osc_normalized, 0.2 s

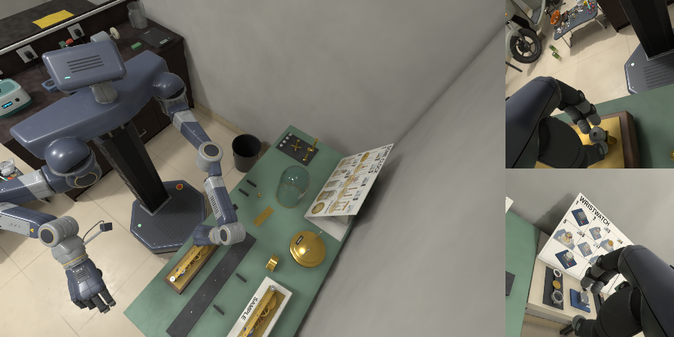R 435 -422 258, 35 -21 -91, 89 -23 39, 34, tips 14 22 124, 24 71 125, 6 71 125, -10 40 66, -21 39 59. L 500 -88 90, 0 0 -100, 93 36 0, 18, tips 17 -28 125, 23 -62 125, 6 -59 124, -10 -43 56, -22 -42 51. Base. Camera 774 -260 1108, -27 46 -85, 80 59 7

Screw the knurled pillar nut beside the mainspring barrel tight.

[0.000, 0.000, 0.000, 0.000, 0.000, 0.000, 0.29, 0.000, 0.000, 0.000, 0.000, 0.000, 0.000, 0.000, 0.000, 0.000, 0.000, 0.000, 0.000, 0.000, 0.000, 0.000, 0.000, 0.007, -0.005, -0.001, 0.007, 0.273, 0.58, -0.004, 0.007, -0.005, 0.000, 0.000, 0.000, 0.000, 0.000, 0.000, 0.000, 0.000, 0.000, 0.000, 0.000, 0.000, 0.000, 0.000, 0.000]
